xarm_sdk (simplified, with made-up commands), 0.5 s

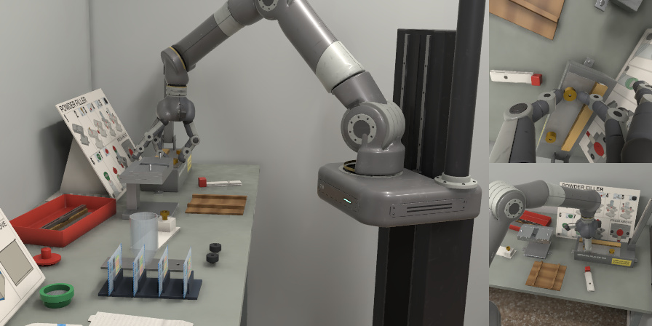R 410 -523 100, 5 -1 -100, 100 -6 5, 25, tips 0 -26 175, 30 114 165, 0 23 177, -30 104 173. Base. Camera 818 1273 493, -32 -92 -22, -94 33 2
arm.set_servo_cartesian([410.3, -522.7, 99.6, 177.0, 0.2, 86.3])
arm.set_gripper_position(141)
arm.move_thumb(0.0, -26.0, 175.2)
arm.move_index(30.3, 113.7, 165.0)
arm.move_middle(0.0, 22.5, 177.3)
arm.move_ring(-30.3, 104.3, 172.6)
base.move(0.0, 0.0, 0.0)

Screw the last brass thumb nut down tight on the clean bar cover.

arm.set_servo_cartesian([410.4, -523.0, 98.3, 177.0, 0.3, 145.9])
arm.set_gripper_position(128)
arm.move_thumb(0.0, -24.8, 175.9)
arm.move_index(30.3, 124.8, 156.9)
arm.move_middle(0.0, 21.6, 178.2)
arm.move_ring(-30.3, 124.3, 157.2)
